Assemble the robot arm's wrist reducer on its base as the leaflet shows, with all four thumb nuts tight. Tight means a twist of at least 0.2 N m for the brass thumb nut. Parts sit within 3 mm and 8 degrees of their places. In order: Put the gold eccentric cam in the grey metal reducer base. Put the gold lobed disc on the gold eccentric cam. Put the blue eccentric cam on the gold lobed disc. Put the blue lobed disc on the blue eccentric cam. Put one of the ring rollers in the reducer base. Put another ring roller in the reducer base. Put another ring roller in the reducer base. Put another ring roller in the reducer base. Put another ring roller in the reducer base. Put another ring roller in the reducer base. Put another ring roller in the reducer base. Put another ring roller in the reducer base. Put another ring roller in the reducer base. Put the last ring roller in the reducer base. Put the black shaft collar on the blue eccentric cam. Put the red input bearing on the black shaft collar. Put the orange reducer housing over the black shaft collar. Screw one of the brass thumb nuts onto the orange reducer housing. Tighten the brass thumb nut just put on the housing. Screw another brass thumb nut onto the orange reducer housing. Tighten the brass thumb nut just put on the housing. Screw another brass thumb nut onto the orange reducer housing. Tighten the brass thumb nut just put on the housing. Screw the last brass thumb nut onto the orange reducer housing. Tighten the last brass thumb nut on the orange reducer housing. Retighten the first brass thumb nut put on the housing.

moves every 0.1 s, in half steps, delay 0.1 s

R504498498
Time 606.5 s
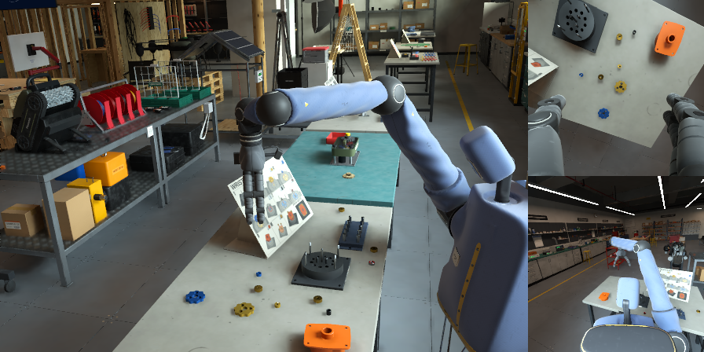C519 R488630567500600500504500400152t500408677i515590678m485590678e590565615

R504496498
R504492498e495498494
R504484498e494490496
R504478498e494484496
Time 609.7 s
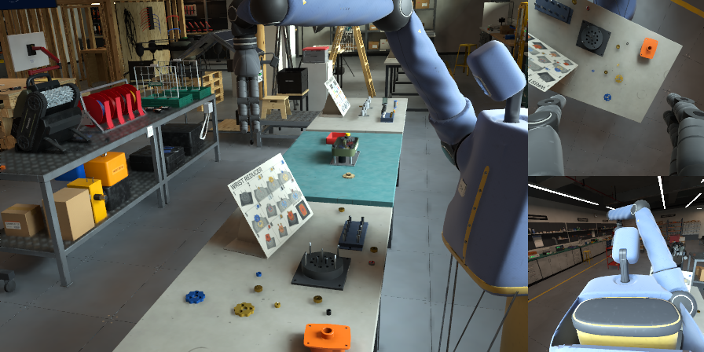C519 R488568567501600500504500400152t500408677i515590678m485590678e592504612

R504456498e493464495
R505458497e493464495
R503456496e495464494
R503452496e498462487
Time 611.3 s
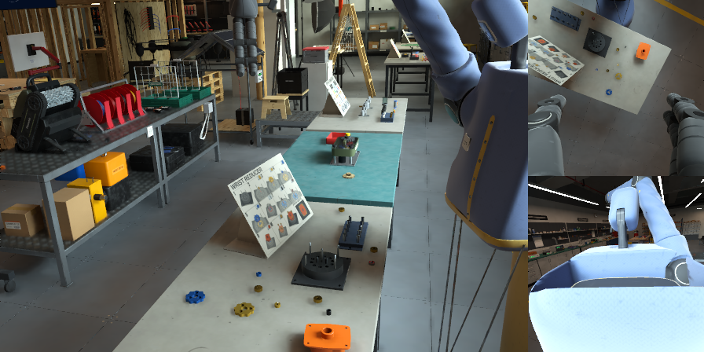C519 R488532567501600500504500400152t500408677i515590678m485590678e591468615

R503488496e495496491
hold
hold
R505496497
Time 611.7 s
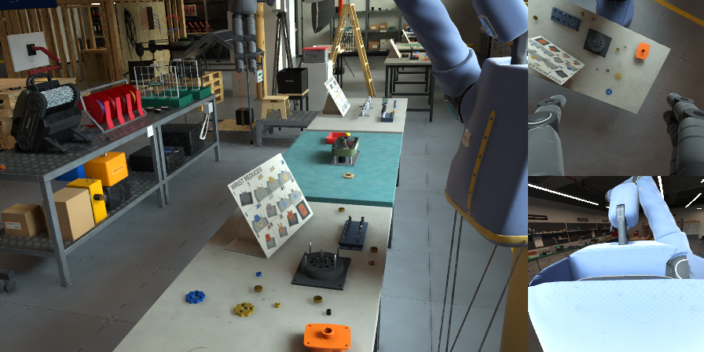C519 R488530567501600500504500400152t500408677i515590678m485590678e590465615

hold
hold
R522498509
R543498523e514474571
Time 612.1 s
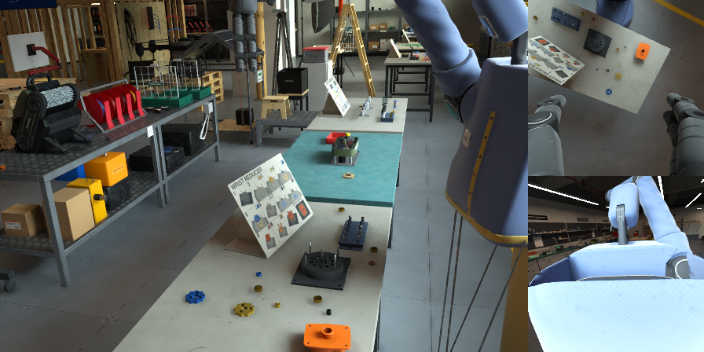C519 R488530567501600500504500400152t500408677i515590678m485590678e591465615

R567496540e537456600
R584496551e553452610
R598496556e550460621
R600498557e541472621
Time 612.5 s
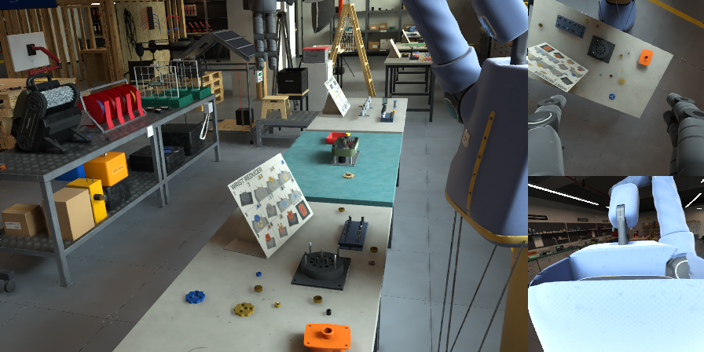C519 R503530576500600500504500400152t500408677i515590678m485590678e599456636

R600498557e540482619
R600498557e543488611
R603498558e545492603
R606498559e551496600
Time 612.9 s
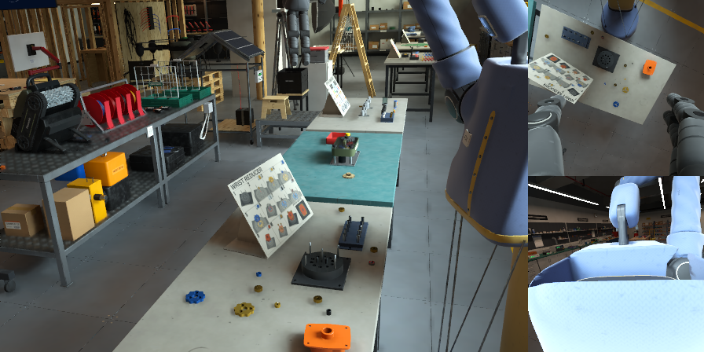C519 R524530589499600500504500400152t500408677i515590678m485590678e609451663

R606498559e552498595
R605496561e553502592
R604496559e556506588
R601500559e558510583
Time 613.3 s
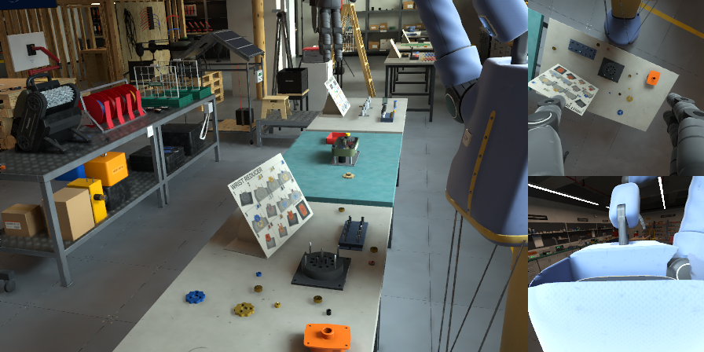C519 R544530600499600499504499400152t500408677i515590678m485590678e622451685

R600498557e560512579
R601498559e563514580
R597496554e551520575
R587498548e529528571
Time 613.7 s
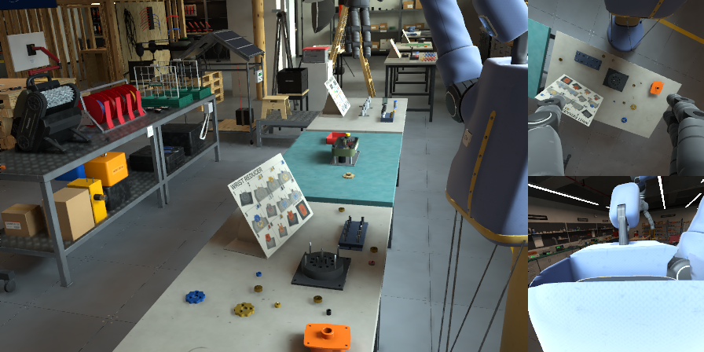C519 R568530615499600499504499400152t500408677i515590678m485590678e636454704

R568498537e511528557
R548500525e504522543
R527500509
R510498497501500497500
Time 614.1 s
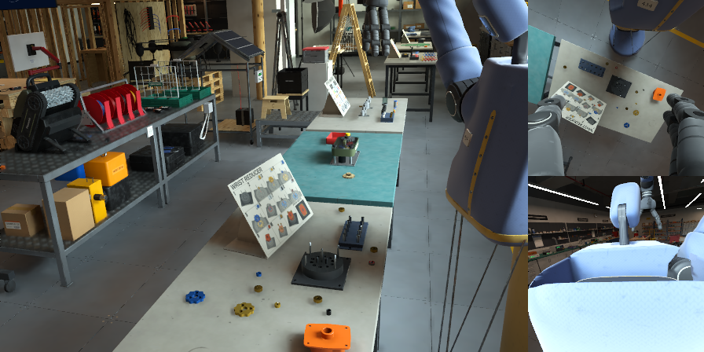C519 R580531623499600499504499400152t500408677i515590678m485590678e640459717

hold
R503498496
hold
hold
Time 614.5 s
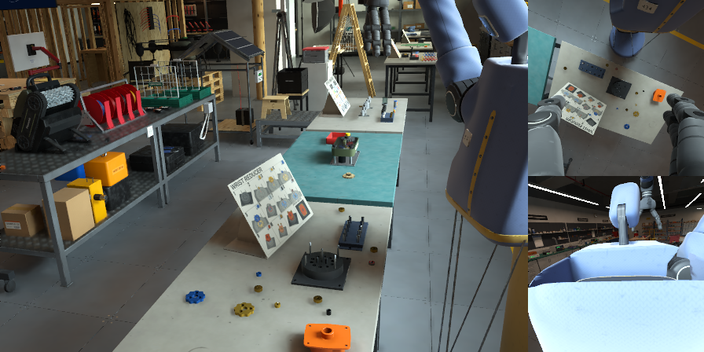C519 R581531623500600499504499400152t500408677i515590678m485590678e640459718

B500502499
B502509495
B504519490
B505529485
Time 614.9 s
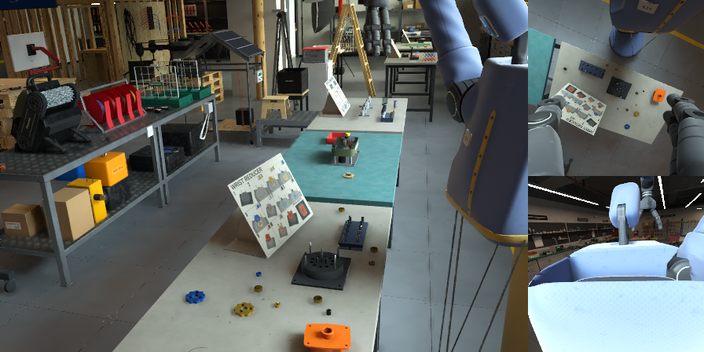C519 R582531623500600499503499400152t500408677i515590678m485590678e641459716

B507538481
B509546476
B511553472
B512560469
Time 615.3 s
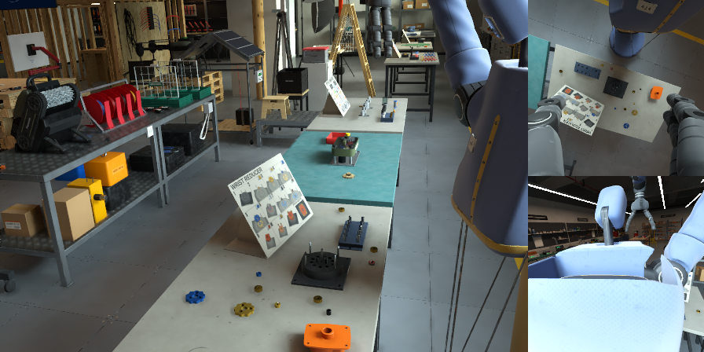C519 R581531610500600499497499400152t500408677i515590678m485590678e645459702

B513564467
B513566465
B514568465
B514568465
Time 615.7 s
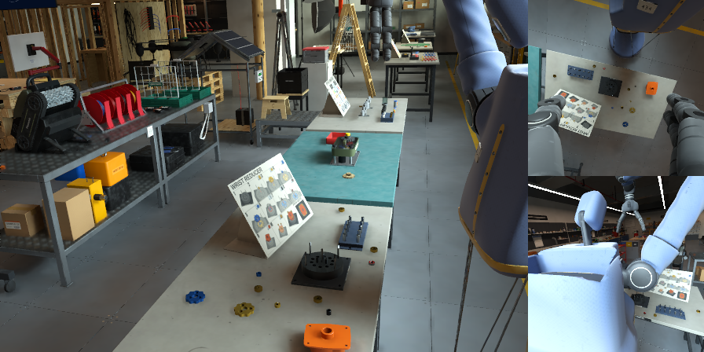C519 R578531594500600499486499401152t500408677i515590678m485590678e652459680

B513567465
B513564467
B512559470
B510552473
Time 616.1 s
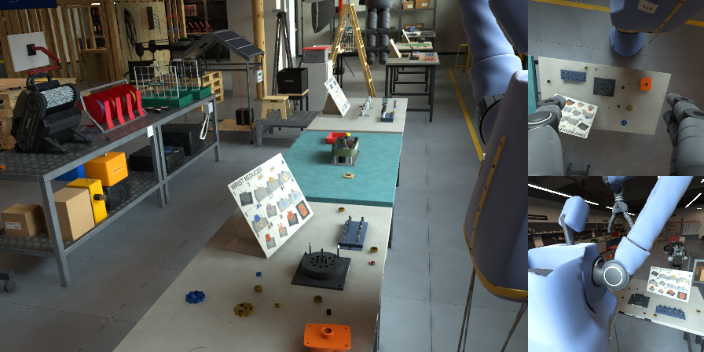C519 R574531579500600499478499403152t500408677i515590678m485590678e656459655

B508544477
B507536481
B505527486
B503517491
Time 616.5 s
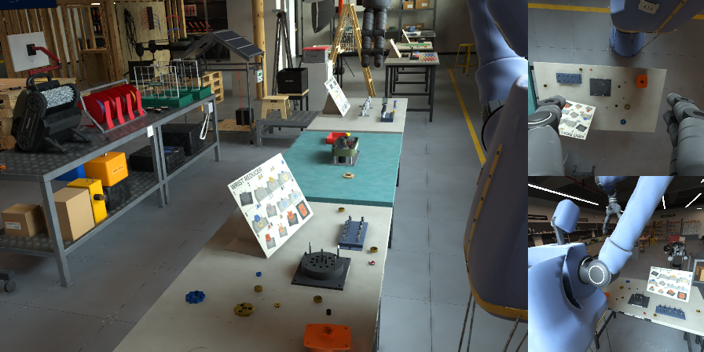C519 R570531566500600499470499404152t500408677i515590678m485590678e658460638

B502507496
hold
hold
hold
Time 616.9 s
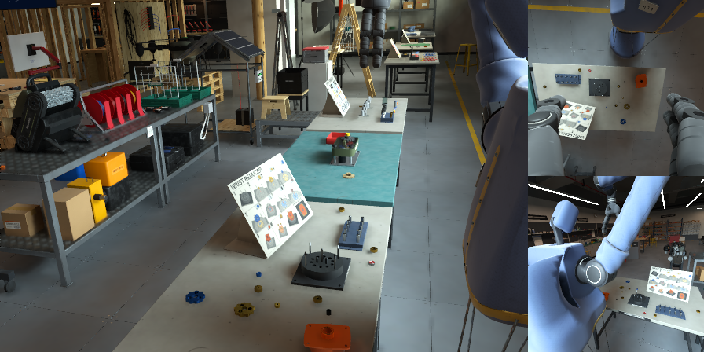C519 R570531565500600499469499405152t500408677i515590678m485590678e658460634

hold
hold
hold
hold
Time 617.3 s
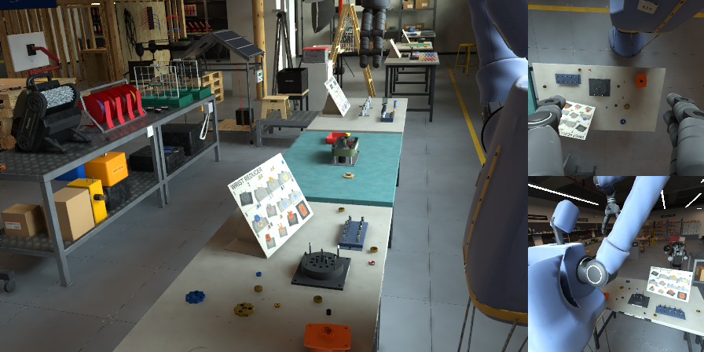C519 R570531564500600499469499405152t500408677i515590678m485590678e657459633

hold
R503498496
hold
hold
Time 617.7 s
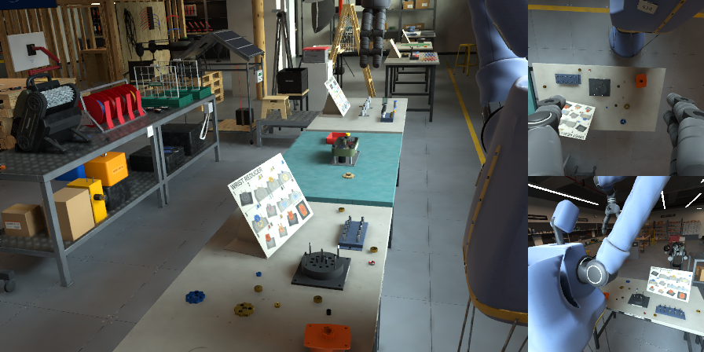C519 R570531565500600499469499405152t500408677i515590678m485590678e657459633

hold
hold
hold
hold
hold
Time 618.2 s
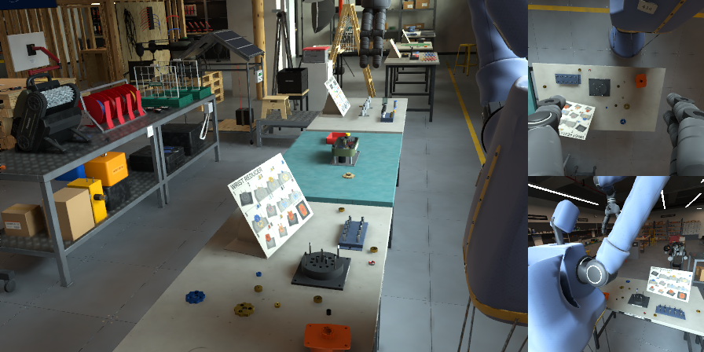C519 R570531565500600499469499405152t500408677i515590678m485590678e657459633

hold
R496508496t500508500i500492500m500492500
R487520496500498500500t500512500i500488500m500488500e495504507
R478532496500496500500t500511500i500489500m500489500e487506509
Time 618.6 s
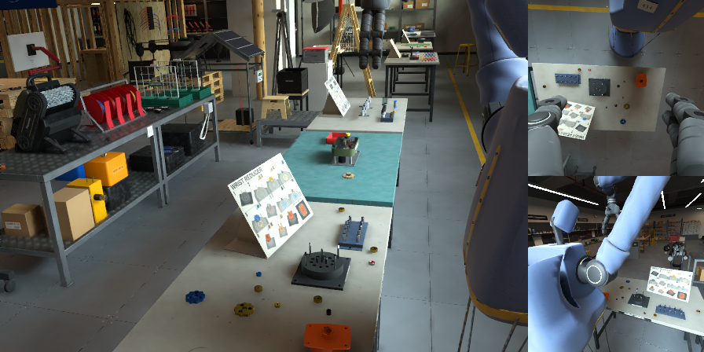C519 R569532565500600499470499405150t500413677i515585679m485585679e657460634

R475538495500496500500t500509499i500490499m500490499
R469550496500494500500t500507500i500489500m500489500
R462558497501494502500t500506500i500489500m500489500
R460564496501494502500t500506500i500488500m500488500e453524526
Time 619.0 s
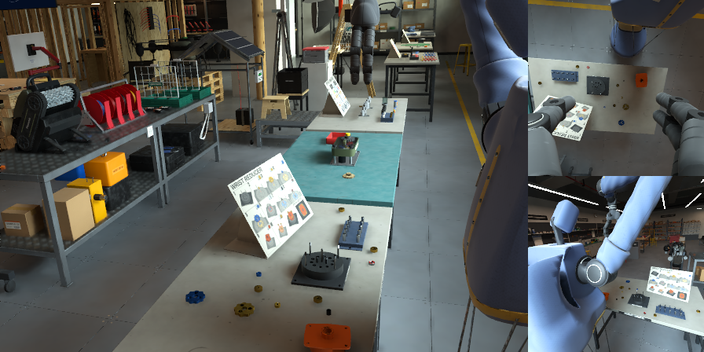C519 R563540564501600500473500404126t500424677i515573678m485573678e650461636

R459566494499494503500t500507500i500489500m500489500e452524524
R459568494499494503500t500507500i500489500m500489500e450524525
R460568496498494501500t500508500i500488500m500488500e448526522
R460568496498494501500t500508500i500488500m500488500
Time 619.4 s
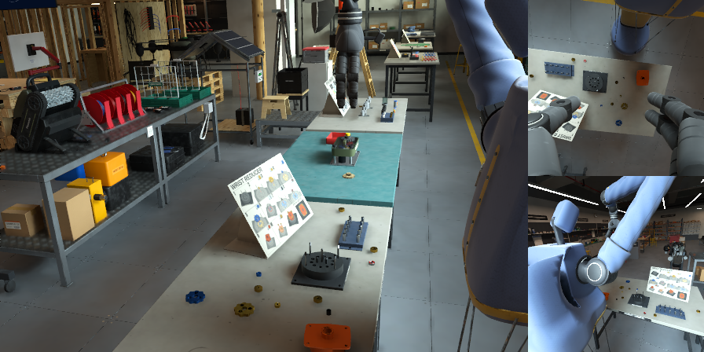C519 R554555564501600500477500403105t500432677i515559678m485559678e638465639

R460570496499492503500t500509499i500488496m500488496
R462568497t500509500i500488490m500488490
R462570497501494502500t500510500i500488484m500488484e449524510
R462570497501494502500t500509500i500489486m500489486e449522506
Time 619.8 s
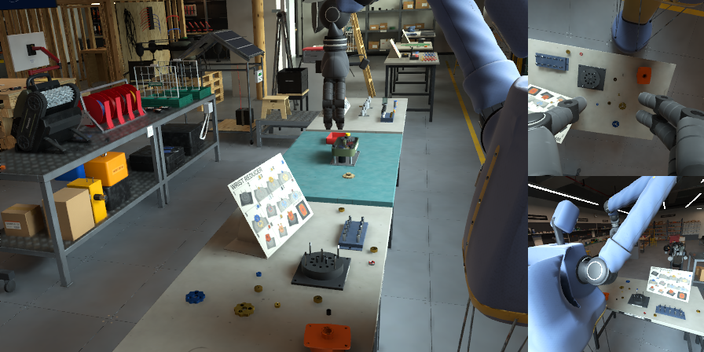C519 R545570564501600500481500402079t500442677i515543674m485543674e626470641

R463570494501494502500t500511493i500489491m500489491e445526507
R463570494499494503500t500512488i500489497m500489497e445530510
R462572497499494503500t500512484i500494499m500494499e445530507
R463570498499494503500t500512488i500495500m500495500e447532507
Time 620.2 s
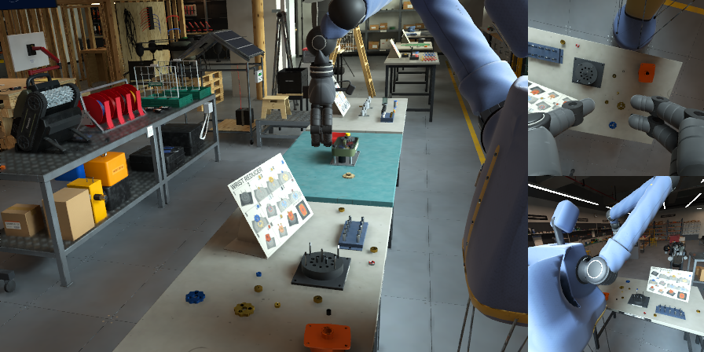C519 R535588564501600500486500401047t500458668i515528660m485528660e613474641

R465570497501494502500t500510493i500496500m500496500e446534505
R467572497501494502500t500507498e444534504
R467572497501494502500t500506500e445536503
R467572497499494503500t500505500e445538503
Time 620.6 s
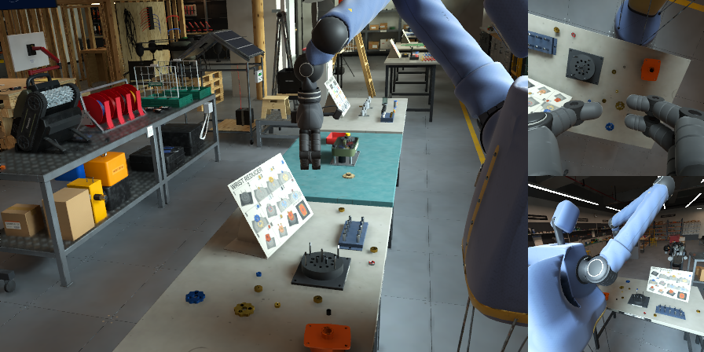C519 R527604564501600500491500400031t500470659i515523660m485523660e601481641

R467574497499496503500e446540500
R467570497501496502500t500504498i500498499m500498499e446540500
R469572496501496502500t500500499i500499500m500499500e445542498
R470574497501496502500t500503499i500497499m500497499e448542499
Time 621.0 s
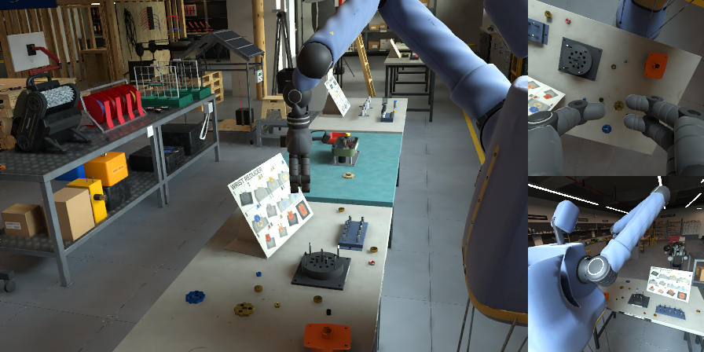C519 R520621564501600500494500400024t500475658i515522660m485522660e588488639

R470576497499494503500t500501501i500501500m500501500e450546498
R471574497t500501501e450548498
R474572497501496502500e452548498
R474574497501496502500e451550496
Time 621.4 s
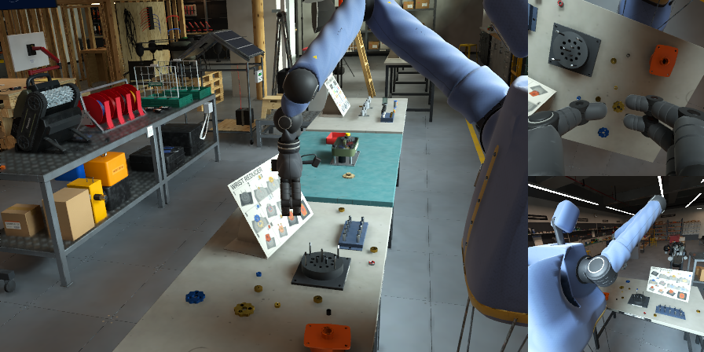C519 R513637564501600500498500400024t500476658i515522660m485522660e577497638

R474576497501496502500e453552497
R476576497501496502500e453562504
R478578496499496503500e455572509
R479576497498496501500
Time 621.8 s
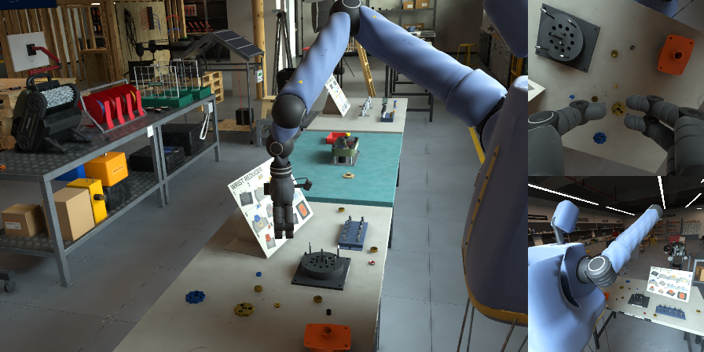C519 R507654564501600500501500400024t500476658i515523660m485523660e566508636

R481576498e461578511
R482576496501498502500e462592517
R484580495501496502500e463586512
R486580498e466570499
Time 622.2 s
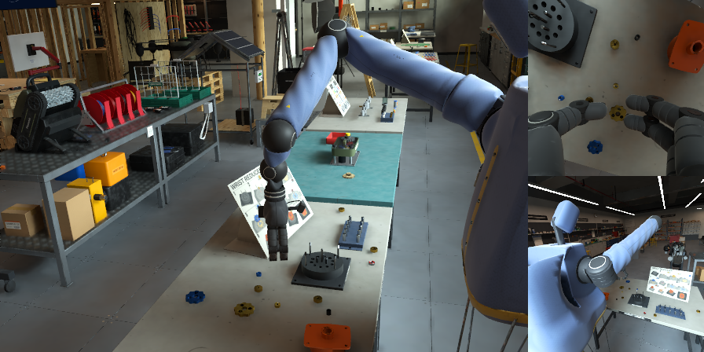C519 R503672564501600500503500400024t500476658i515523660m485523660e557524638

R487578497e470558495
R492576497501498502500e472558494
R492570497
R496562497e485568510
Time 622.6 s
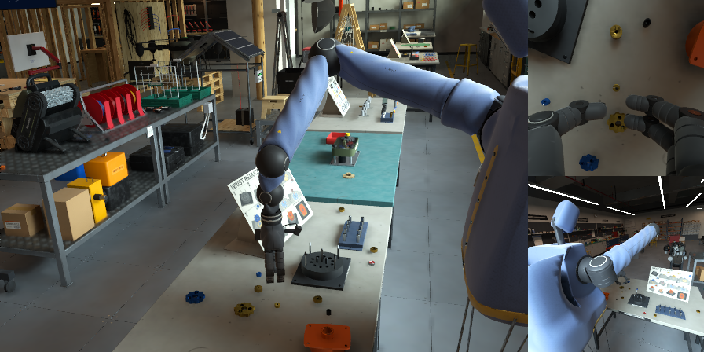C519 R500689564501600500505500400024t500476658i515523660m485523660e550537637

R499554498e492576520
R501544497e495562516
R499532498e494538505
R501518497e496518502
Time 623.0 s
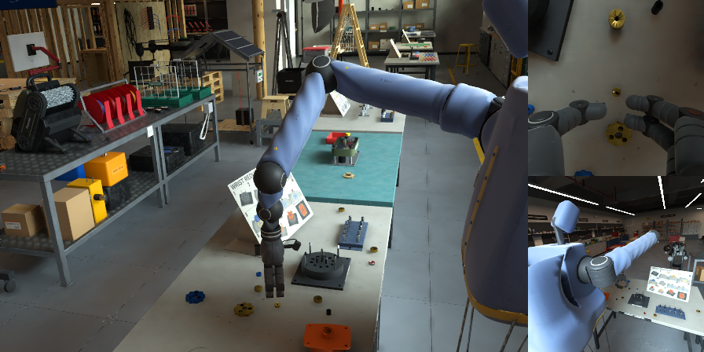C519 R499699564501600500505500400024t500476658i515523660m485523660e547551639

R501504497
hold
hold
hold
hold
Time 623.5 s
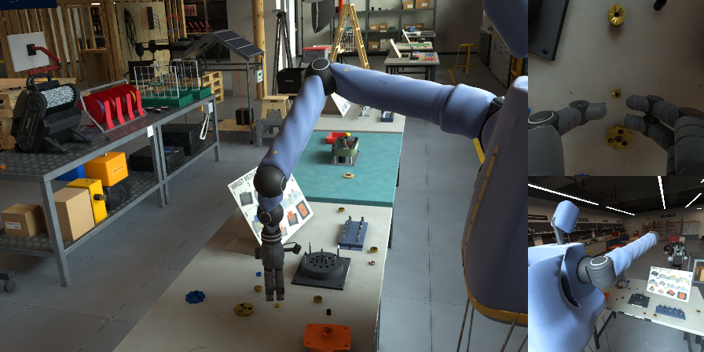C519 R499702564500600500505500400024t500476658i515523660m485523660e547553638

R501496497
R502496495
hold
hold
hold
